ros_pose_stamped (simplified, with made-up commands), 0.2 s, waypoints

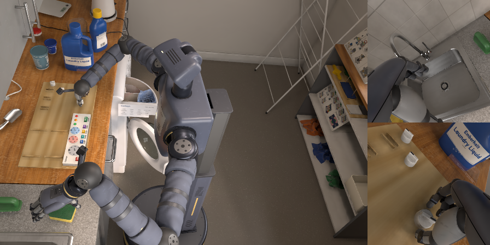R 470 -415 26, 0 0 -100, 14 -99 0, 26, tips 15 18 125, 15 75 126, 7 44 74, -10 40 66, -21 39 60. L 489 388 402, 0 0 -100, -100 0 0, 96, tips 15 12 123, 21 -106 124, 4 -106 125, -13 -107 122, -28 -104 102. Base. Camera 323 920 1431, -21 -62 -76, -98 17 13
right_pose: {position: {x: 0.4703, y: -0.4155, z: 0.0259}, orientation: {x: 0.998, y: 0.068, z: -0.002, w: 0.001}}
right_gripper: {position: 0.0265}
right_thumb: {thumb_x: 0.0153, thumb_y: 0.0180, thumb_z: 0.1246}
right_index: {index_x: 0.0154, index_y: 0.0753, index_z: 0.1256}
right_middle: {middle_x: 0.0066, middle_y: 0.0436, middle_z: 0.0744}
right_ring: {ring_x: -0.0101, ring_y: 0.0401, ring_z: 0.0658}
right_little: {little_x: -0.0210, little_y: 0.0390, little_z: 0.0595}
left_pose: {position: {x: 0.4891, y: 0.3876, z: 0.4023}, orientation: {x: 0.707, y: -0.707, z: 0.000, w: 0.001}}
left_gripper: {position: 0.0960}
left_thumb: {thumb_x: 0.0151, thumb_y: 0.0120, thumb_z: 0.1231}
left_index: {index_x: 0.0211, index_y: -0.1057, index_z: 0.1242}
left_middle: {middle_x: 0.0040, middle_y: -0.1062, middle_z: 0.1253}
left_ring: {ring_x: -0.0125, ring_y: -0.1069, ring_z: 0.1215}
left_little: {little_x: -0.0281, little_y: -0.1044, little_z: 0.1022}
base: {forward: 0.0000, left: 0.0000, turn_left: 0.000}

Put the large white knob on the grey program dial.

right_pose: {position: {x: 0.4695, y: -0.4156, z: 0.0258}, orientation: {x: 0.998, y: 0.068, z: -0.002, w: 0.001}}
right_gripper: {position: 0.0229}
right_thumb: {thumb_x: 0.0153, thumb_y: 0.0220, thumb_z: 0.1246}
right_index: {index_x: 0.0154, index_y: 0.0713, index_z: 0.1256}
right_ring: {ring_x: -0.0101, ring_y: 0.0401, ring_z: 0.0654}
right_little: {little_x: -0.0214, little_y: 0.0390, little_z: 0.0597}
left_pose: {position: {x: 0.4891, y: 0.3877, z: 0.4023}, orientation: {x: 0.707, y: -0.707, z: 0.000, w: 0.000}}
